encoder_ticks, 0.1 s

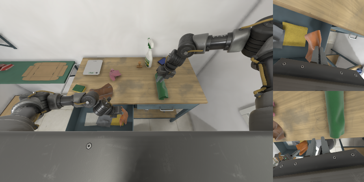R joints 98 29 -118 101 -52 6 160, 528 -167 1041, 2 24 -97, 4 -97 -24, 18. L joints 47 40 -92 121 -46 -40 145, 335 116 881, 13 -42 -90, -1 -91 42, 3. Torso joints 892. Base. Head 0 59. Camera 118 0 1573, 52 0 -86, 0 -100 0
3166,2383,711,3202,1458,2116,3864,18,2582,2501,1006,3422,1528,1593,3698,3,892,0,0,2048,2047,2718

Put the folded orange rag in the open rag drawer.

3166,2383,711,3202,1458,2116,3864,18,2544,2502,1010,3380,1584,1599,3629,1,892,0,0,2048,2047,2718
